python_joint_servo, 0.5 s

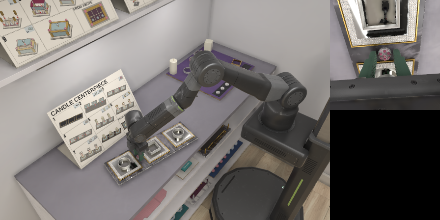R joints -56 70 55 0 55 160, 477 509 34, 0 0 -100, -97 24 0, 31. Torso joints 537. Base. Camera -157 1075 1107, 47 -56 -68, -77 -64 -1
arm.servo_j([-0.984, 1.228, 0.961, -0.004, 0.954, 2.799])
arm.gripper.move(0.031)
torso.move(0.537)
base.move(0.000, 0.000, 0.000)

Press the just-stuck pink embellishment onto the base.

arm.servo_j([-0.955, 1.237, 0.919, -0.004, 0.987, 2.771])
